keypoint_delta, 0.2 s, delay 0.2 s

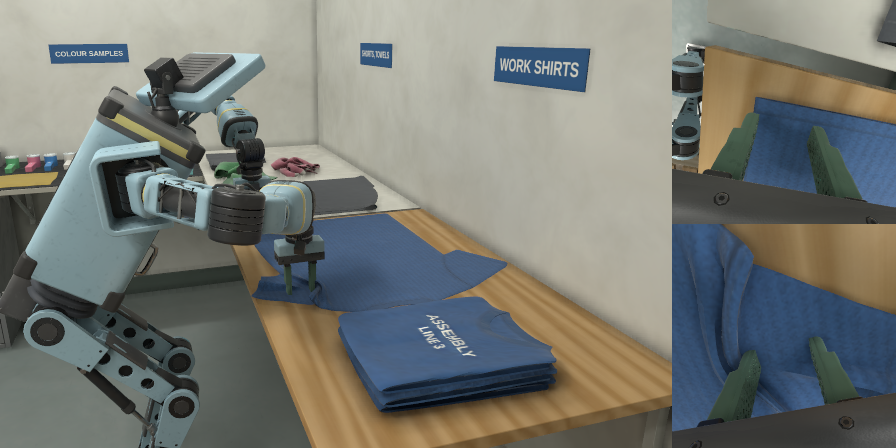R -89 573 1297, 0 100 1, -95 0 -31, 45. L -265 540 1787, 0 100 -1, 95 0 30, 45. Base. Camera 588, 0 30 95, 100 1 0

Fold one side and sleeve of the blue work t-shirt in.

R520501506500500501500500501 L500500500 B500500500
